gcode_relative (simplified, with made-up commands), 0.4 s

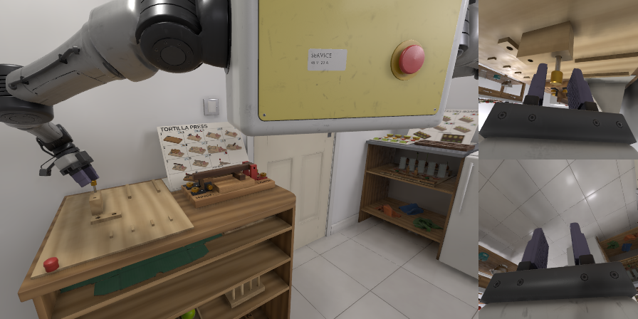R 390 -381 277, 1 0 -100, 100 -6 1, 35. L 450 611 110, -7 -46 -88, 99 -16 0, 32. Base. Camera -349 197 367, 95 -15 -26, -16 -99 -2

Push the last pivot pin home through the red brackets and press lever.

T2 G91 G1 X-0.1 Y-0.2 Z-7.3
